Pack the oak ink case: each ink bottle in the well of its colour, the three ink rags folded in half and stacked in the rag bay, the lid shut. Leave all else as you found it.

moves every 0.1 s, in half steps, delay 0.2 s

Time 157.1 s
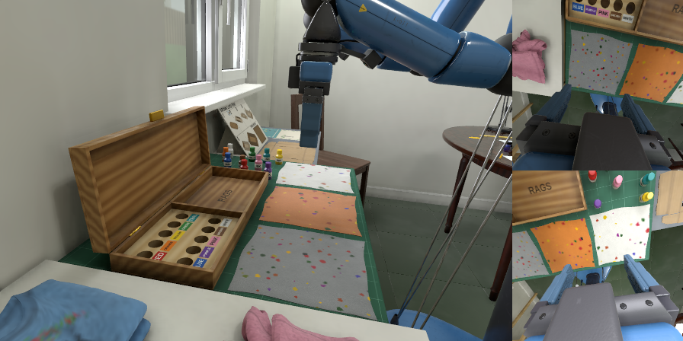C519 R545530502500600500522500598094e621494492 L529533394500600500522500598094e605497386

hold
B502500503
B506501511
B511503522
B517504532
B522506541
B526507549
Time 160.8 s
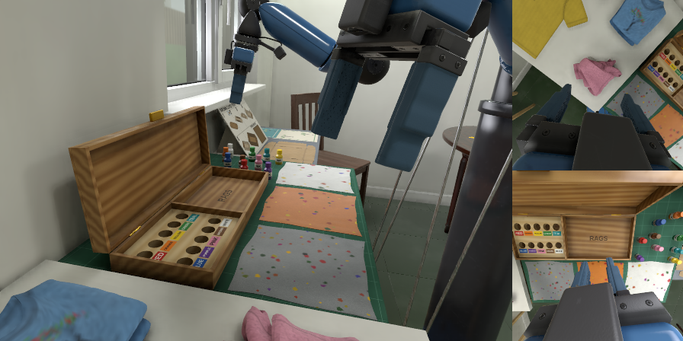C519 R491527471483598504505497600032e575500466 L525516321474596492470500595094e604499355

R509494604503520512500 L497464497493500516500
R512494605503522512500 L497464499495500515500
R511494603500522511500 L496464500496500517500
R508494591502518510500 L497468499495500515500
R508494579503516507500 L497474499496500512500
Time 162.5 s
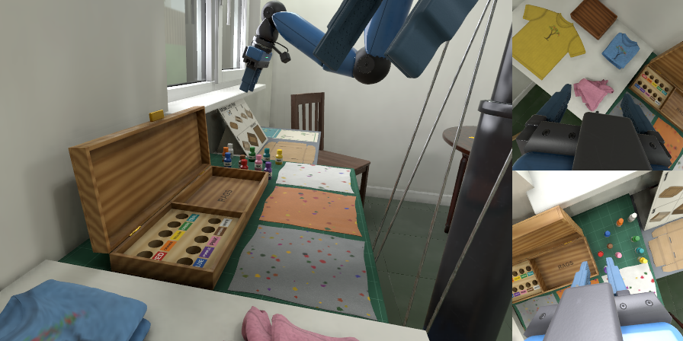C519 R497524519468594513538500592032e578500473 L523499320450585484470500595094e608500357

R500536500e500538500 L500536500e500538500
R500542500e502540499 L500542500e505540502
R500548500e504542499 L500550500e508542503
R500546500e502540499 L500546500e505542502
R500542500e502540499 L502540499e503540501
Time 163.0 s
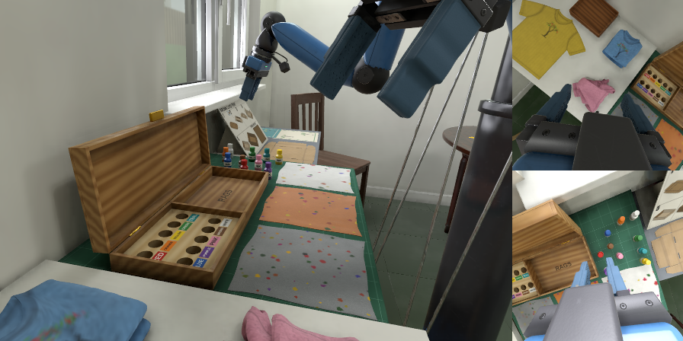C519 R497532519468594513538500592032e578507473 L523508320450585484470500595094e609507357

R502538499e500540500 L502536499e500540500
R502538499e500540500 L500538500e500540500
R500540500e500540500 L500540500e503540501
R500538500e500540500 L500538500e500540500
R500538500e500540500 L500538500e500540500
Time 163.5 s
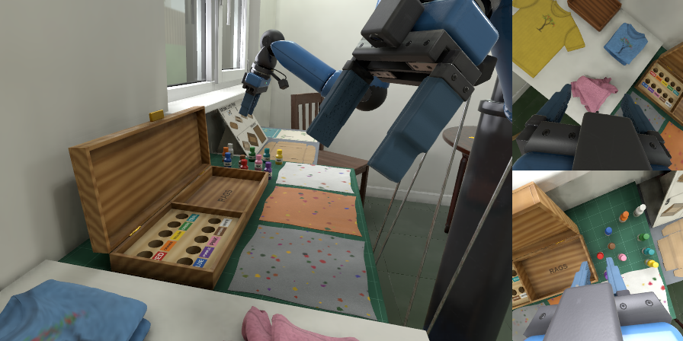C519 R497544519468594513538500592032e579518472 L523519320450585484470500595094e610518357

R500538500e500540500 L500538500e500540500
R500540500e500540500 L500538500e503540501
R500538500e500540500 L500536500e500540500
R500538500e500540500 L500538500e500540500
R500536500e500540500 L500538500e500540500
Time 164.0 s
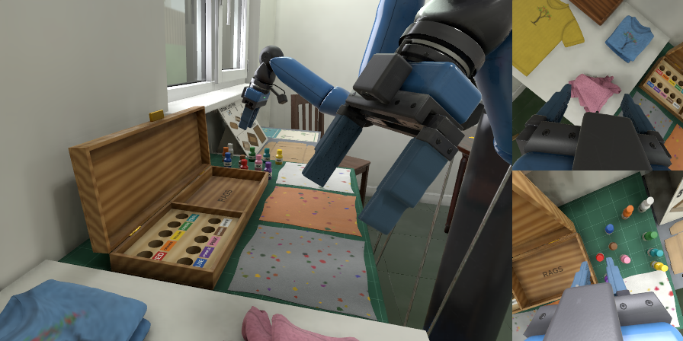C519 R497555519468594513538500592032e578529472 L523531320450585484470500595094e610529357

R500538500e500540500 L500540500e503540501
R501540502e500540500 L500540500e503540501
R501538502e500540500 L500538500e500540500
R502538499e500540500 L500536500e500540500
R500536500e500540500 L500536500e500540500
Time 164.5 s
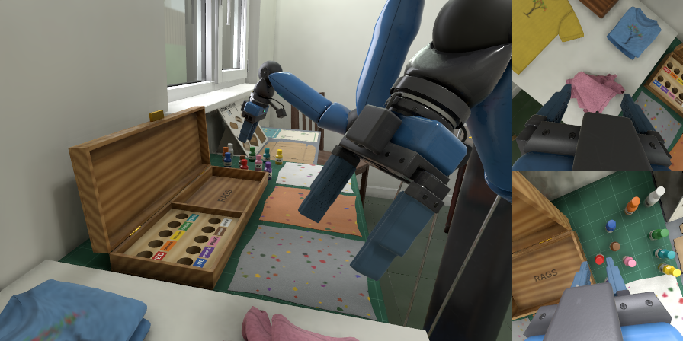C519 R497566519468594513538500592032e578540472 L523542320450585484470500595094e610540357

R500532500e498540501 L500530500e497540499
R500520500e496532501 L500520500e494532496
R500510500e498518501 L500510500e497518499
R500502500
hold
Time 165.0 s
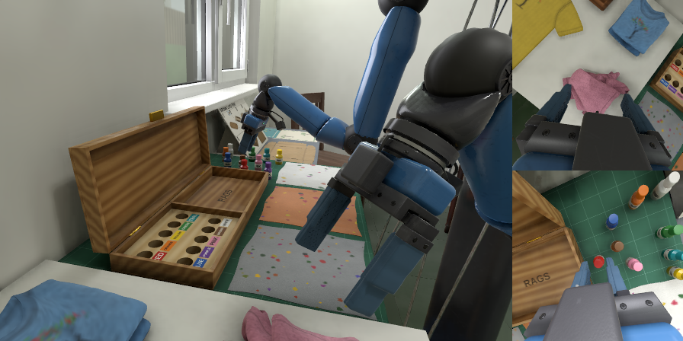C519 R497575519468594513538500592032e578551473 L523550320450585484470500595094e609550357

hold
hold
R500510500
R500522500
R500532500
R500538500
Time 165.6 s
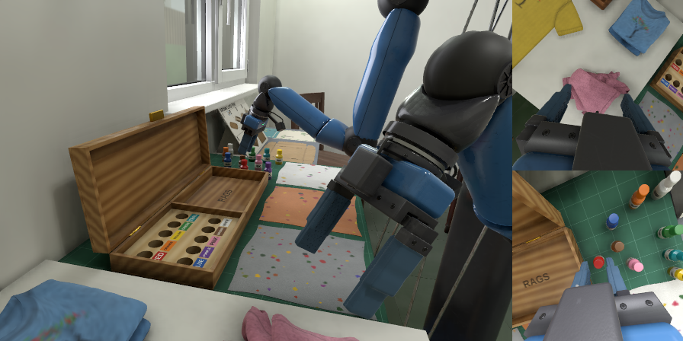C519 R497576519468594513538500592032e578551473 L523550320450585484470500595094e608551357

R499534498
R499528498
R500520500
R500512500
R500504500
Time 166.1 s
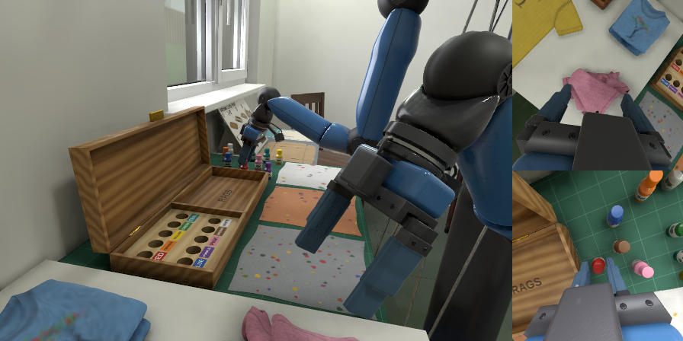C519 R497585519468594513538500592032e581551471 L523550320450585484470500595094e608551357

hold
hold
R500500500500502500494
hold
hold
R502500499500500500494
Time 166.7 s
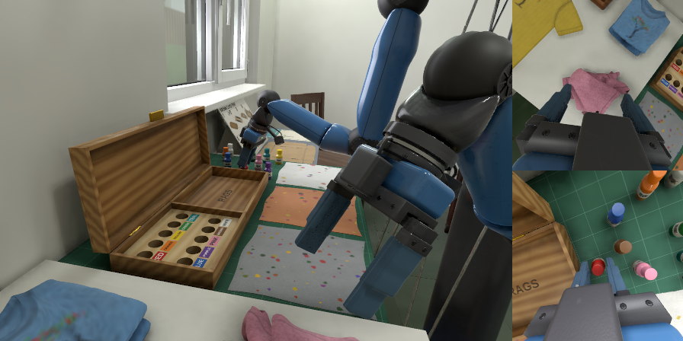C519 R496586519468594513539500592032e581551471 L523551320450585484470500595094e608551357

hold
R500500500500500500494
hold
R500500500500500500494
hold
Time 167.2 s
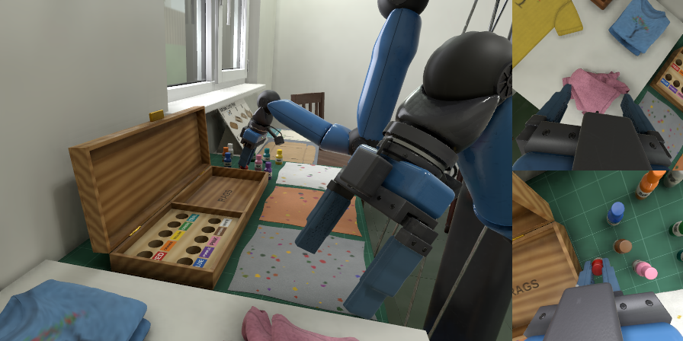C519 R497586519469594513539500592019e581551471 L523551320450585484470500595094e608551357

hold
R500482500
R500462500
R501442502
R500426500
R497412493
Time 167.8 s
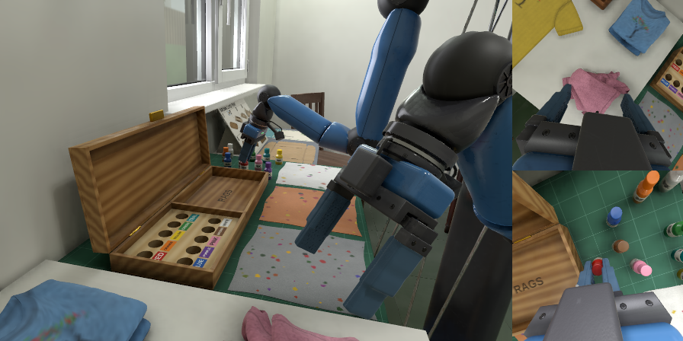C519 R497581519469594513539500592019e580551471 L523551320450585484470500595094e608551357

R492410480500498500500
R482436449500496500500
R474466418500494500500
R470488402499492498500
R468496399500490500500
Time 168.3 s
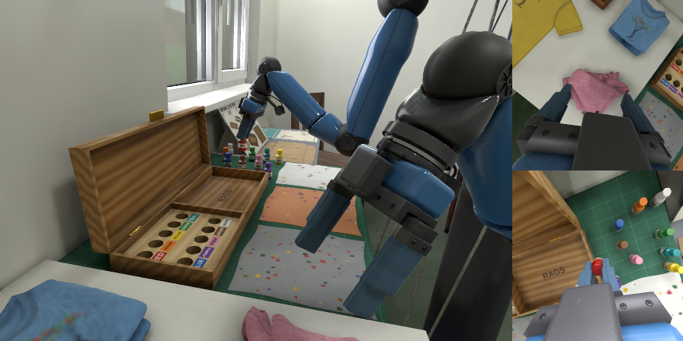C519 R494561511468594513537500593019e573550474 L523550320450585484470500595094e608551357

R468500399498492501500
R469500400498492501500
R470500402498492501500
R469500400498492501500
R467500401500492500500
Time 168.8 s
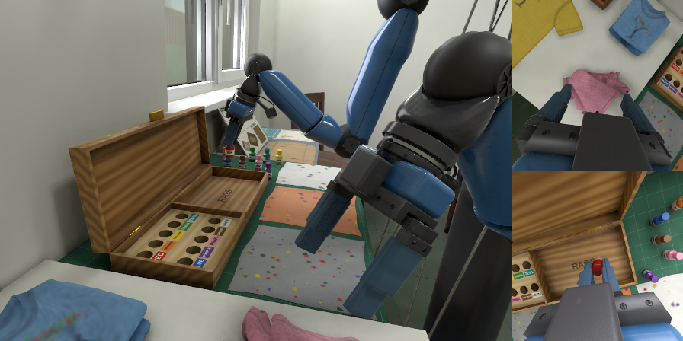C519 R485560483467594511530499595019e570550469 L523551320450585484470500595094e608551357

R467500401500492500500
R469498400498492501500
R469500400498492501500
R469500400498492501500
R469498400498492501500
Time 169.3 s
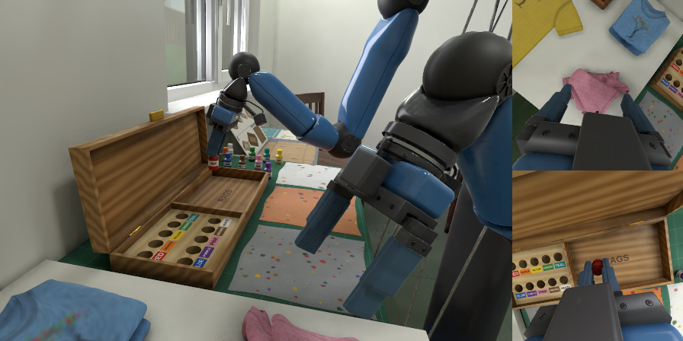C519 R476560456467594508523500597019e563548463 L523551320450585484470500595094e608551357

R469498400500492500500
R469498400500492500500
R469498400498492501500
R469498400498492501500
R470500402498492501500
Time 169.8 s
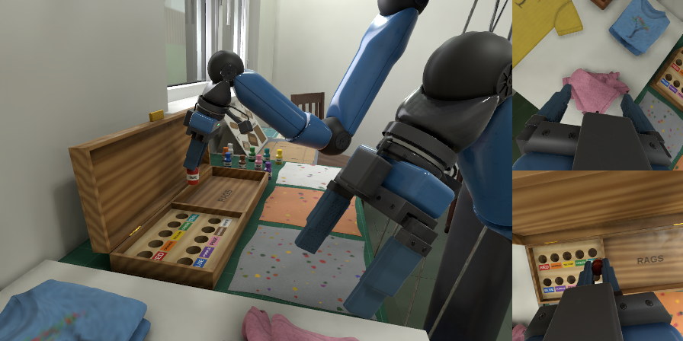C519 R467560428466594506516499599019e553544452 L523551320450585484470500595094e608551357

R468498403498492501500
R467498401500492500500
R469500400500492500500
R471512406498492501500
R473526416498492501500
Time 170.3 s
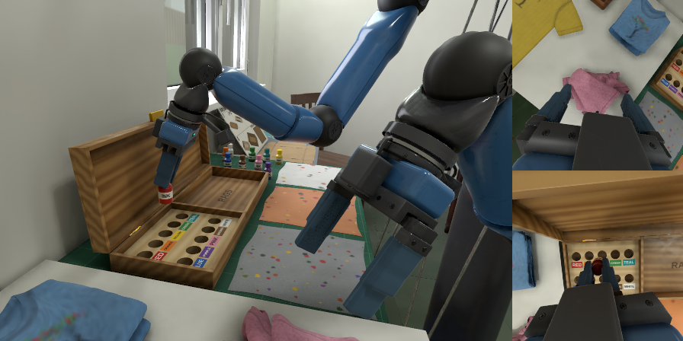C519 R459561401466594504509499600019e543535439 L523551320450585484470500595094e608551357

R482546445
R491560478
R497558497
R501548502
R501534502
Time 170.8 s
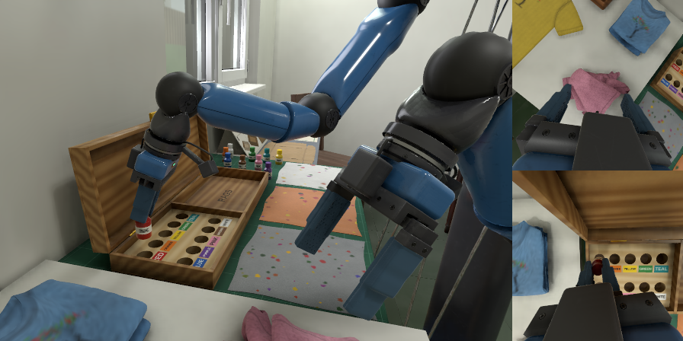C519 R454572385466594502505499600019e538527430 L523551320450585484470500595094e608551357

R501522502
hold
R500502500
hold
hold
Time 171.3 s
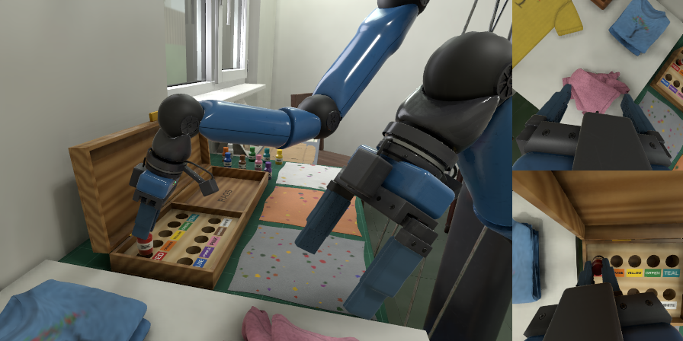C519 R454579386466594502505500600019e539528431 L523551320450585484470500595094e608551357

hold
R498500501
R497504499
R497506499
R500506500
R501508502
R503510501
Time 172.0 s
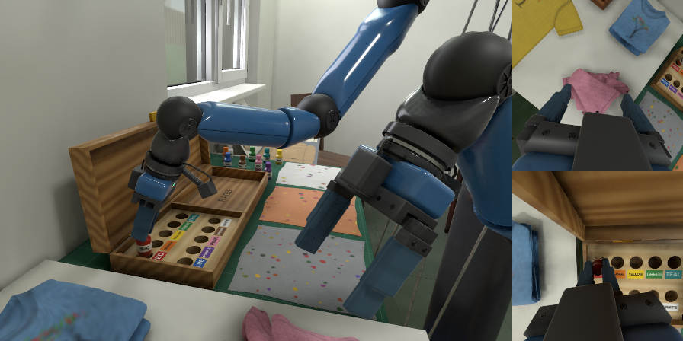C519 R453580385466594502505500600019e538528430 L523551320450585484470500595094e608551357

R500510500
R500510500
R500508500
R500510500
R500510500
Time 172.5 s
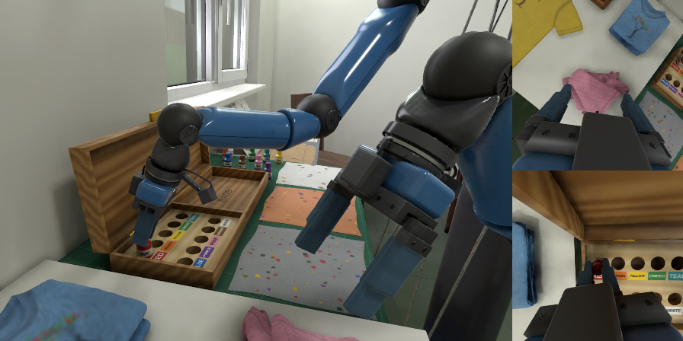C519 R453583385466594502505500600019e538528430 L523551320450585484470500595094e608551357

R500510500
R502508499
R502504499
hold
hold
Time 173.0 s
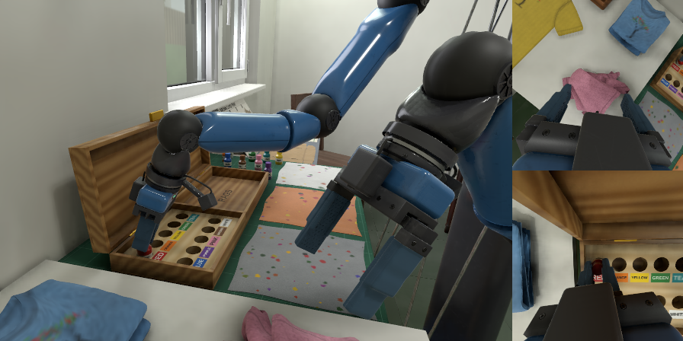C519 R453585385466594502505500600019e538528430 L523551320450585484470500595094e608551357

R500502500500500500514
R500502500500500500512
hold
hold
hold
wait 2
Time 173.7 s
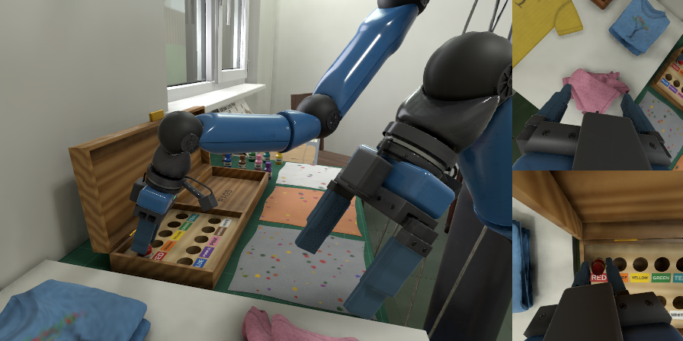C519 R453585385466594502505500600031e539528430 L523551320450585484470500595094e608551357

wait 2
R500482500
R501462502
R504444509
R507438523
R513454555500502500500
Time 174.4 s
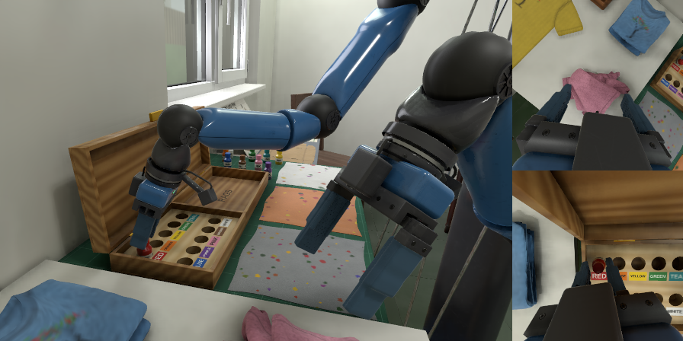C519 R453581385466594502505500600031e539528430 L523551320450585484470500595094e608551357

R519478587500506500500
R523494601502508499500
R523500603502508499500
R524502604500508500500
R524502604500508500500
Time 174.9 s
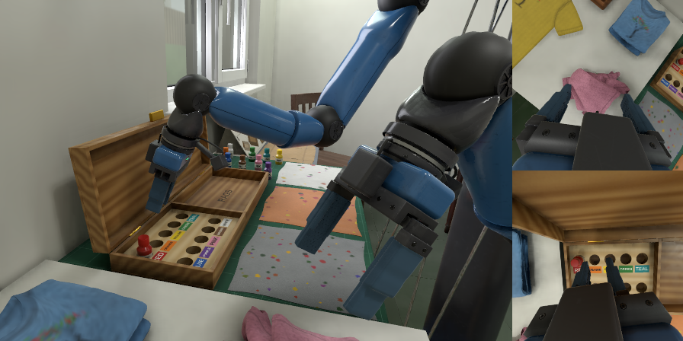C519 R457571402466594503508500600031e544536440 L523551320450585484470500596094e608551357

R523502603501508497500
R523500603502508499500
R523500603502508499500
R525502602500508500500
R525500600500508500500
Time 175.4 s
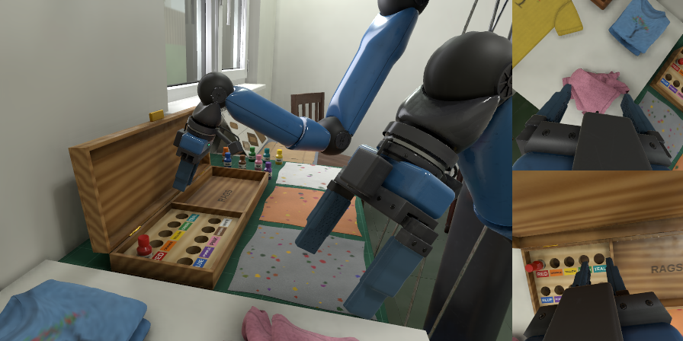C519 R464571430466594505515500599031e554544453 L523551320450585484470500595094e608551357

R523500601502508499500
R523500601502508499500
R525502602502508499500
R525500602502508499500
R523500601500508500500
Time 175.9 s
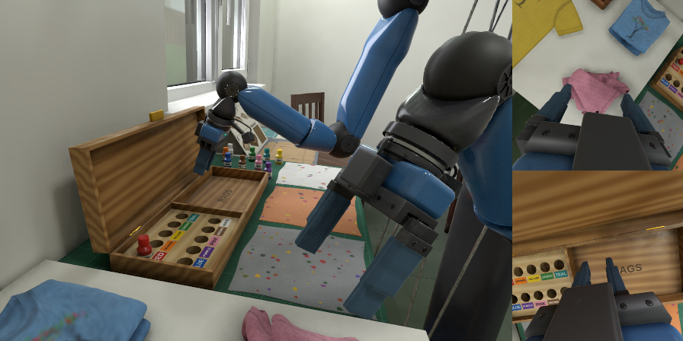C519 R471571458467594507522500597031e563548463 L523551320450585484470500595094e608551357

R523500601500508500500
R523500601502508499500
R525498600502508499500
R525500600502508499500
R525500600500508500500
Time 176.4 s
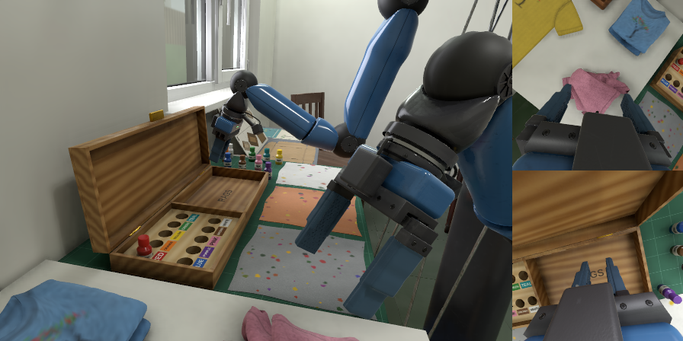C519 R478572486467594510529500596031e568550469 L523551320450585484470500595094e608551357

R523500603500508500500
R519500602502508499500
R513498603503508501500
R502498603
R493500602500502500500
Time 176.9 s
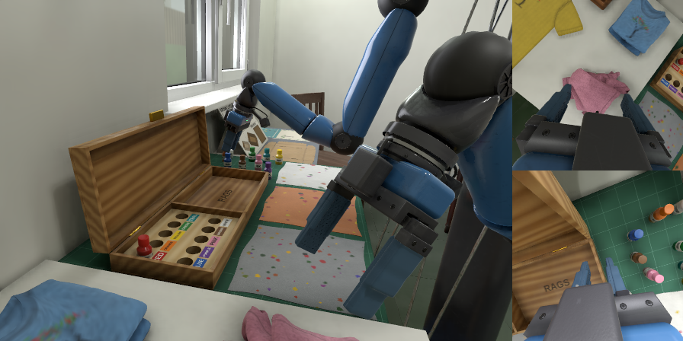C519 R484572514468594512536500593031e568549476 L523551320450585484470500595094e608551357

R484500601
R477500599502502499500
R474502598
R474510592
R481530566
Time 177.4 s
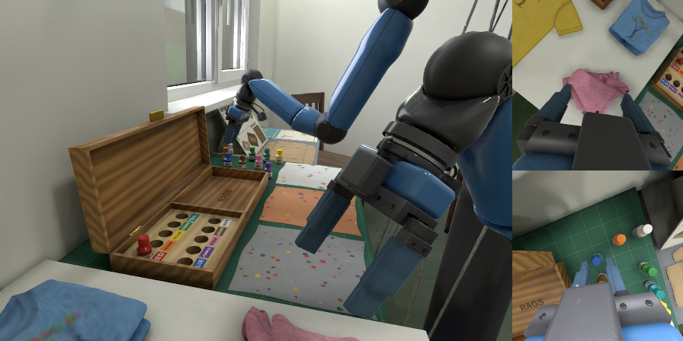C519 R482572542469594513538500592031e559544489 L523551320450585484470500595094e608551357

R490550534
R496554512
R499544503
R499532498
R499522498
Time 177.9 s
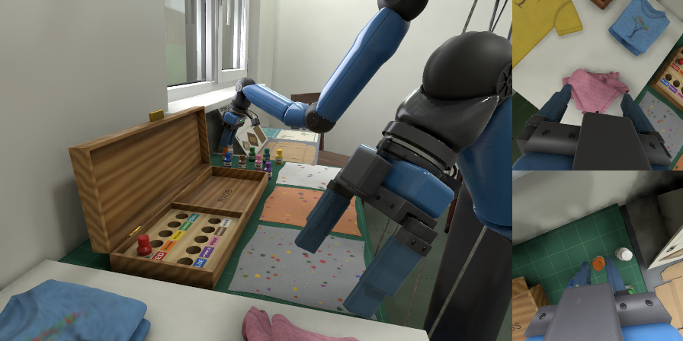C519 R478581557469594513539500592031e554539497 L523551320450585484470500595094e608551357

hold
R500502500
hold
hold
R500500500500500500494
hold
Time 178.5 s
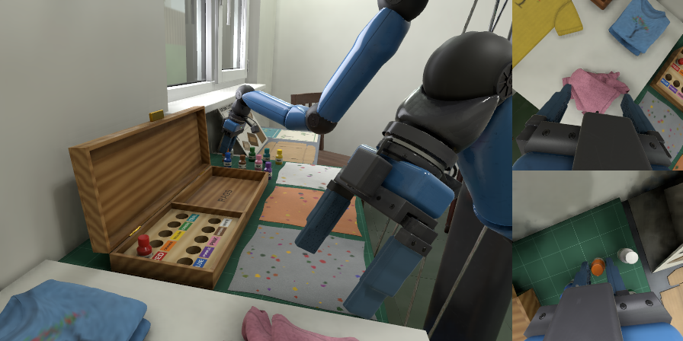C519 R478587557469594513539500592031e555540496 L523551320450585484470500595094e608551357

hold
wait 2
R501498497500500500494
hold
R500500500500500500494
hold
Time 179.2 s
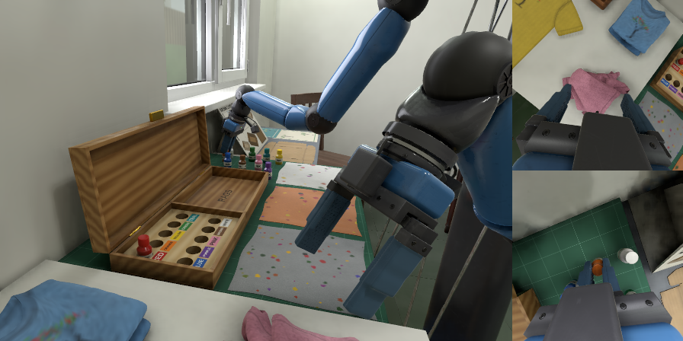C519 R478586557469594513539500592020e555540496 L523551320450585484470500595094e608551357

hold
hold
hold
R500482500
R500460500
R500440500
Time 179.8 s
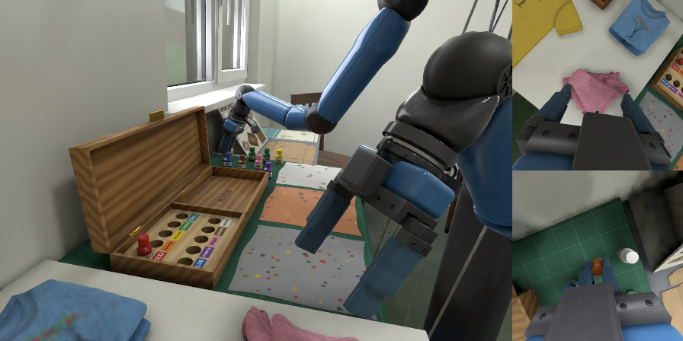C519 R478586557469594513539500592019e555540496 L523551320450585484470500595094e608551357

R502426499
R503412490
R507410476
R516436444
R525470417
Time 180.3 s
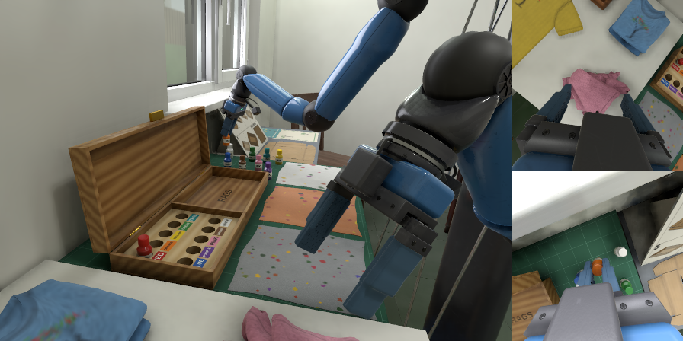C519 R478567556468594514539500592019e553538498 L523551320450585484470500595094e608551357

R527490401
R528498396
R521502395
R512502394
R501502394497494499500
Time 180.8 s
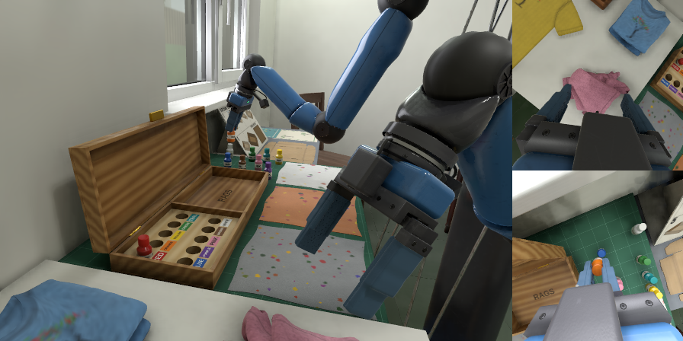C519 R484560532468594514539499592019e559544487 L523551320450585484470500595094e608551357

R492502393498490501500
R483502393500490500500
R478502395500492500500
R474500396497492499500
R474500396498492501500
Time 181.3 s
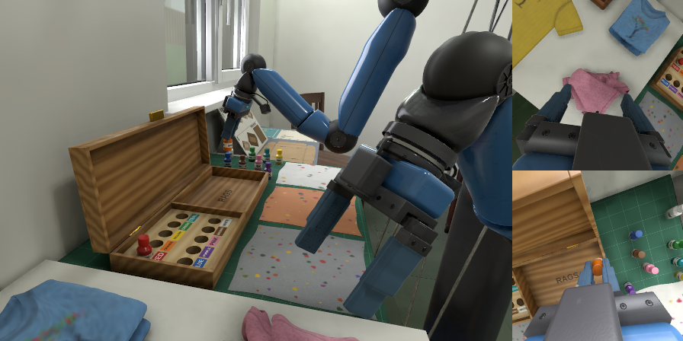C519 R482560503468594512533499594019e565548475 L523551320450585484470500595094e608551357

R474500396498492501500
R477500397500490500500
R476498396500490500500
R474500396498492501500
R474500396498492501500
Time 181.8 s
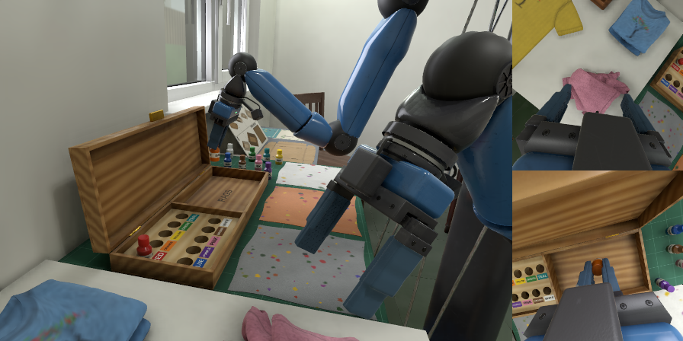C519 R475560474467594510526499597019e562548468 L523551320450585484470500595094e608551357

R475500398500492500500
R475498398498492501500
R477498397498490501500
R477498397498490501500
R475498398500492500500
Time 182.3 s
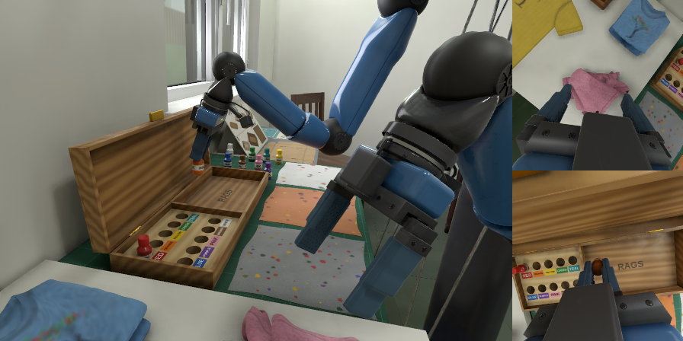C519 R468560446466594507519500598019e556545459 L523551320450585484470500595094e608551357

R475498398500492500500
R475498398498492501500
R477500397498492501500
R477502397498490501500
R476512402500490500500
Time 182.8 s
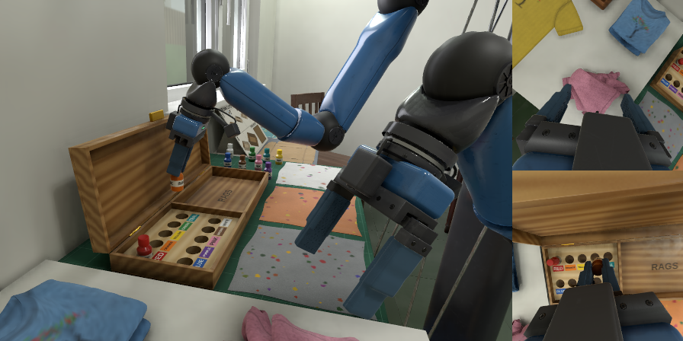C519 R461560418466594504511499599019e547540447 L523551320450585484470500595094e608551357

R478526412500492500500
R486546443498496501500
R496560478
R499560496
R501548502
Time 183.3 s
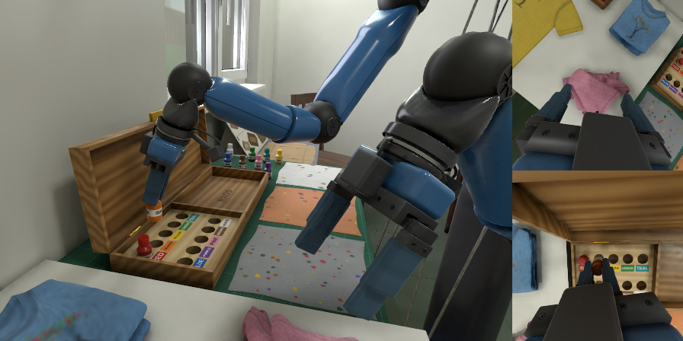C519 R456568396466594502505499600019e541532436 L523551320450585484470500595094e608551357

R501534504
R501522502
R500510500
hold
hold
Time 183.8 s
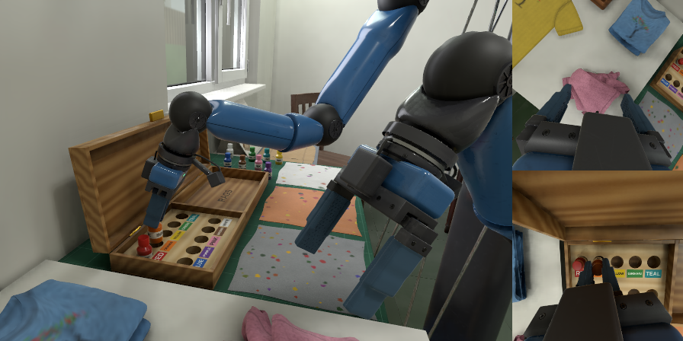C519 R455579396466594502505500600019e543534437 L523551320450585484470500595094e608551357

hold
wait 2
R499502503
hold
R501504502
R501506502
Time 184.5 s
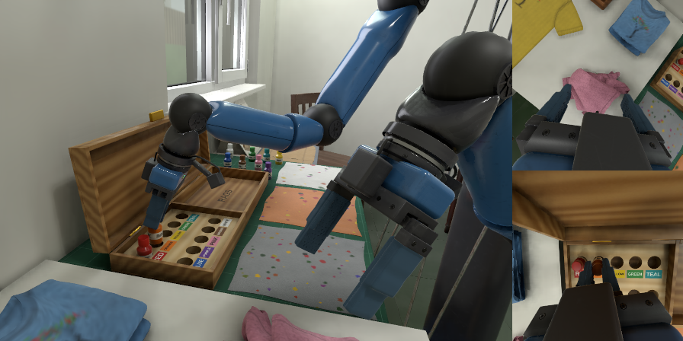C519 R455579396466594502505500600019e543534437 L523551320450585484470500595094e608551357

R500508500
R500508500
R500508500
R502510499
R502510499
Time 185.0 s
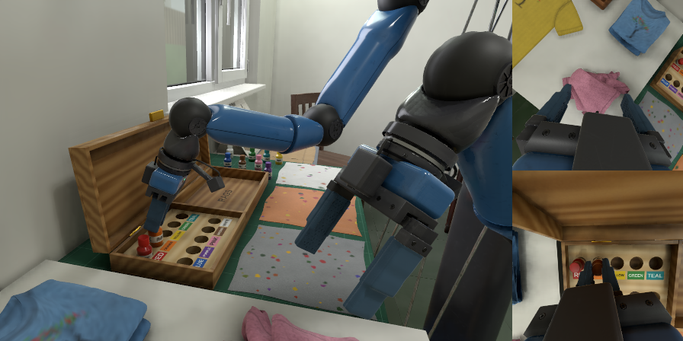C519 R455581396466594502505500600019e543534437 L523551320450585484470500595094e608551357

R500510500
R500510500
R500510500
R501510502
hold
